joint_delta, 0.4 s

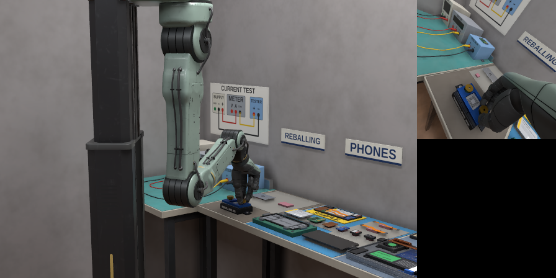R joints -65 -9 121 -1 -74 4, 249 396 51, -2 2 -100, 48 88 1, 17, tips 18 36 149, 31 71 150, 9 71 150, -14 51 67. Torso joints 684. Base. Camera 185 -1596 578, -3 99 -16, 100 3 -1

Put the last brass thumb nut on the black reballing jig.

R499501499500500500502t500499500i500502500m499501500r500499501 B500500500
